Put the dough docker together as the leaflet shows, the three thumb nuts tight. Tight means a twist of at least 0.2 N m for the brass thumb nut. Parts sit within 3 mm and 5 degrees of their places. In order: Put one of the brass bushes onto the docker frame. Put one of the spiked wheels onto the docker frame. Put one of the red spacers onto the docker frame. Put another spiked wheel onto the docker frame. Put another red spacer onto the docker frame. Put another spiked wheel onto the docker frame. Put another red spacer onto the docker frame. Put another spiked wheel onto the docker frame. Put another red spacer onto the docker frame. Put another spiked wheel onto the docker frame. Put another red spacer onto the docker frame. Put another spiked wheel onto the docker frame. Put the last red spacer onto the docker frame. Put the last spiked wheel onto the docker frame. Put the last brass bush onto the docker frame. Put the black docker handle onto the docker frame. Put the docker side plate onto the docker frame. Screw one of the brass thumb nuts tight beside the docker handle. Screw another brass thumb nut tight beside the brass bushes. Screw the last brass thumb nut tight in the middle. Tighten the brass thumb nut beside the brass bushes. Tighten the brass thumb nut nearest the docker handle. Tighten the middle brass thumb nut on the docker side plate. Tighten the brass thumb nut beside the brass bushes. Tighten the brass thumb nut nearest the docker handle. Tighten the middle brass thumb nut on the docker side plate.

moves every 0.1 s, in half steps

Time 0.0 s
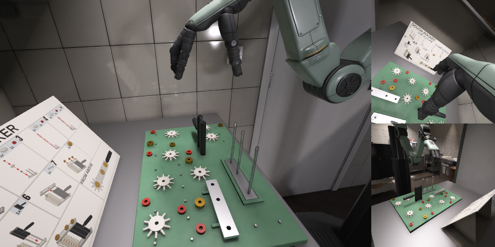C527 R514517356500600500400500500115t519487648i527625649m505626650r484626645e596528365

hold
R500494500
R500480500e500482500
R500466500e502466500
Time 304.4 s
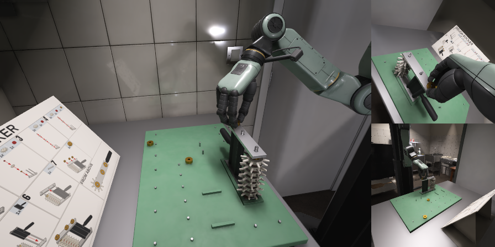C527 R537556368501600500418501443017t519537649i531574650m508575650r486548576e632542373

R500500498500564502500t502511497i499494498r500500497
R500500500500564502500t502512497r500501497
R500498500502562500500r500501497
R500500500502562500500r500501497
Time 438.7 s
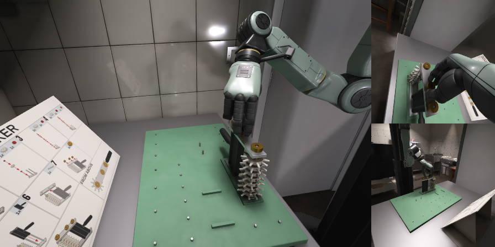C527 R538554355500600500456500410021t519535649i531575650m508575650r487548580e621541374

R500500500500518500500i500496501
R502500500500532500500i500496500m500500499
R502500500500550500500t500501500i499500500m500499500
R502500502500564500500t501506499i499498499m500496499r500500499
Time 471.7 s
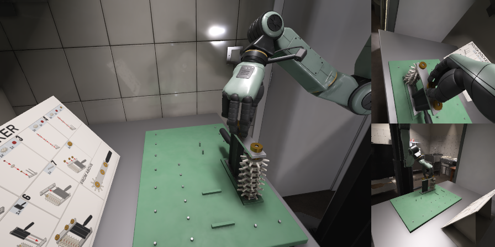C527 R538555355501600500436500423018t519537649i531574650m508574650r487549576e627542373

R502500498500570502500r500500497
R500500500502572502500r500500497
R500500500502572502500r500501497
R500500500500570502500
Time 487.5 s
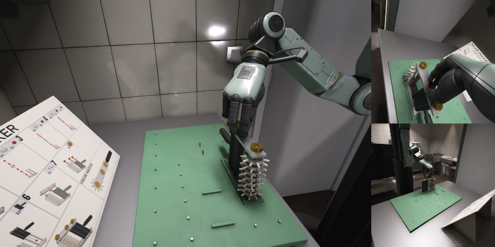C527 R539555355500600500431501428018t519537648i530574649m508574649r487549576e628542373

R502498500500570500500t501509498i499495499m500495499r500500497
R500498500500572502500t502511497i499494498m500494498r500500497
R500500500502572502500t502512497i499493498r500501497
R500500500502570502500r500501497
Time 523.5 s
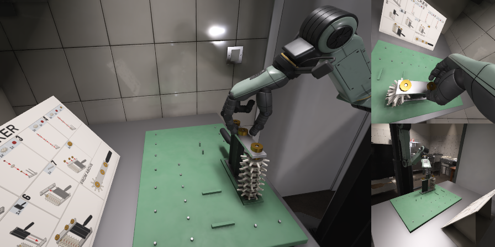C527 R539556355499600500407499538029t519532648i530580650m508580650r487549579e639542372

R500478500t500498500i500502500m501502500
R500460496500498500500
R500462484500490500500
R502476472500480500500
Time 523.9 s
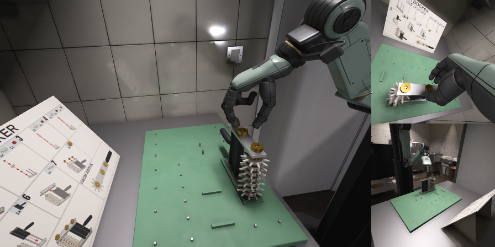C527 R539549352499600500406499533032t519531648i530582650m509582650r487549579e635542370

R504488468500472500500
R504494470500468500500
R504500470500468498500
R502502472498468498500
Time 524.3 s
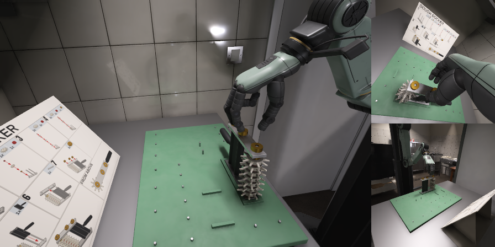C527 R540548345500600501400500510032t519530648i530582650m509582650r487549579e635542370

R502504472498468500500
R502504472500468500500
R504506472500466500500
R504510472498468500500
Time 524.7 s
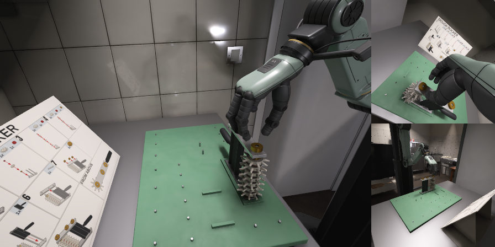C527 R540549339500600501401500484032t519530648i530582650m509582650r487549579e635542371

R502514478498472498500
R500516486500478498500
R500512492500486500500
R502508494498492500500
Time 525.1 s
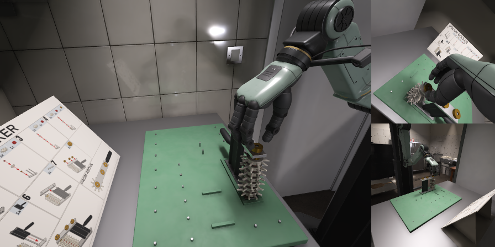C527 R540552336500600501404501471032t519530648i530582650m509582650r487549579e636542371

hold
hold
hold
R500504500i500499500m500499500
R500508500t501502500
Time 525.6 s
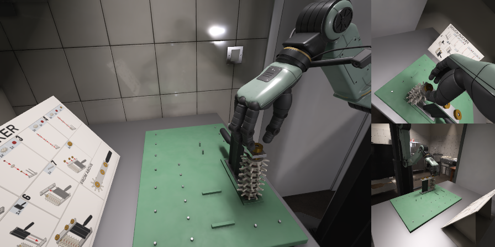C527 R541552336500600500405500469032t519530648i530582650m509582650r487549579e637542371

R502512500t501512498i500494499m499494498r500500498
R502512502t500501500i500499500m500499500r500500501
R502508500500498502500t500506499i500496499m500496499r500500499
R500506500t500495501i500502500m500502501r500500501
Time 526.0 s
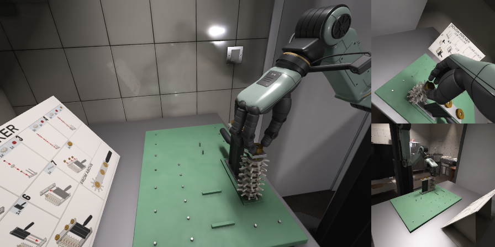C527 R541555336500600500405500469024t520536648i530579649m508579649r487549579e638542372

R500504500t500496501i500502501
Rt500495501
Rt500498501
hold
Rt500502500i500497499m500499500
Rt500505500i500494500m500496501
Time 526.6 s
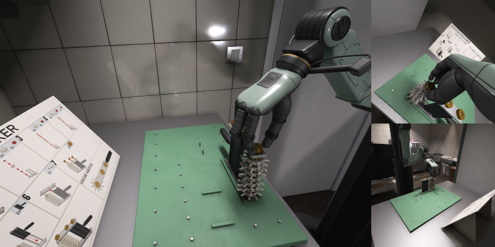C527 R541556336500600500405500469029t519532649i530580650m508580649r487549579e639542372

R500500500502502500500t500506500m500496500
Rt500505500i500495500m500495500
R500500500t500502500m500494500
R500500500500502500500t500500499i500499500
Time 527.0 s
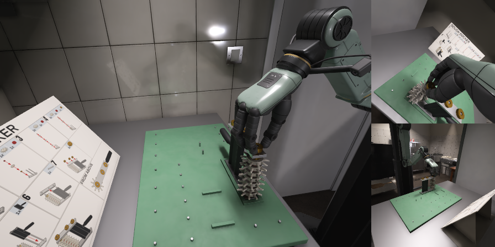C527 R541556336500600501405500470020t519536649i531575650m508575650r487549579e639542372

Rt500508498i500496499m500498499
R500500500500504500500t502521494i499490497m500493496r500500497
R500500500500508500500t503527491i498487495m499490494
R500500500500514500500r500500496
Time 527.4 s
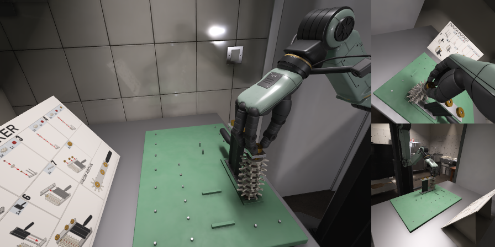C527 R541556336500600501404500473016t519538648i531573650m508574650r487549577e639542372

R500500500500516500500i498487496m499489495r500500497
R500498500500518500500t504526491i497486496m500488495r500500497
R500498502500518500500t506529489i497485495m500486494r500500497
R500500502500518500500t507532487i497484494m500484493r500501497
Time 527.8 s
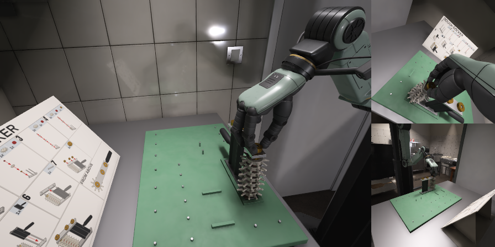C527 R541556336500600500401500486015t517539648i531573650m508574649r487549573e639542372

R500500502500518500500t508534486i497483493m499483492r500501497
R500498502500520500500r500501497
R498498500500518500500t509534486r500501497
R498498502500514500500
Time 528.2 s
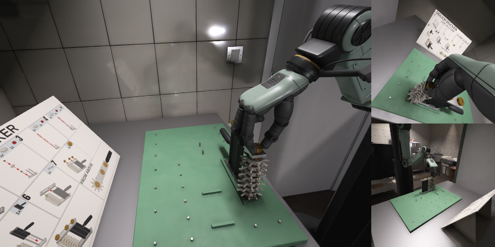C527 R541556336500600500400500499014t516539648i532572650m508574649r487550569e639542372

R500500502500510500500
R500500502500506500500t510534486r500501499
R500498502500506500500
R500498502500508500500
